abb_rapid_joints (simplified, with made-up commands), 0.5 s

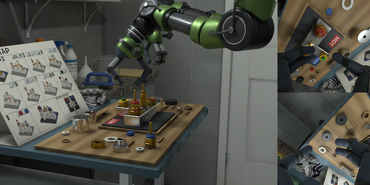R joints 6 6 100 -23 -72 -145, 548 -314 164, 0 0 -100, -75 66 0, 47, tips 0 -33 130, 12 32 130, -12 32 131. L joints -30 5 97 -37 -82 -118, 507 48 146, 3 0 -100, 84 54 3, 35, tips 0 27 129, 12 -26 130, -12 -26 130. Torso joints 821. Base. Camera 52 1174 379, 34 -92 -21, -94 -35 0
T_ROB_R: MoveAbsJ [6.4,5.7,99.8,-22.7,-72.3,-144.8], v10, fine, tool0;
T_ROB_R: g_MoveTo 47.5;
T_ROB_R: Set_thumb [0.0,-32.9,129.7];
T_ROB_R: Set_index [11.5,31.7,130.4];
T_ROB_R: Set_middle [-11.5,31.8,130.8];
T_ROB_L: MoveAbsJ [-30.5,5.3,96.8,-36.5,-81.6,-117.6], v10, fine, tool0;
T_ROB_L: g_MoveTo 35.2;
T_ROB_L: Set_thumb [0.0,26.5,129.5];
T_ROB_L: Set_index [11.5,-25.9,130.5];
T_ROB_L: Set_middle [-11.5,-25.7,130.3];
Set_torso [821.0];
Set_base [0.0,0.0,0.0];

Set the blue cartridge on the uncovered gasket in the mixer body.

T_ROB_R: MoveAbsJ [6.4,5.7,99.7,-22.7,-72.2,-144.7], v10, fine, tool0;
T_ROB_R: g_MoveTo 47.6;
T_ROB_R: Set_thumb [0.0,-33.3,130.1];
T_ROB_R: Set_index [11.5,32.0,130.6];
T_ROB_R: Set_middle [-11.5,32.0,131.1];
T_ROB_L: MoveAbsJ [-19.8,-12.6,112.5,-31.6,-74.0,-127.6], v300, fine, tool0;
T_ROB_L: g_MoveTo 35.5;
T_ROB_L: Set_thumb [0.0,26.6,129.1];
T_ROB_L: Set_index [11.5,-26.0,130.4];
T_ROB_L: Set_middle [-11.5,-25.8,130.3];
Set_base [0.2,0.1,0.0];
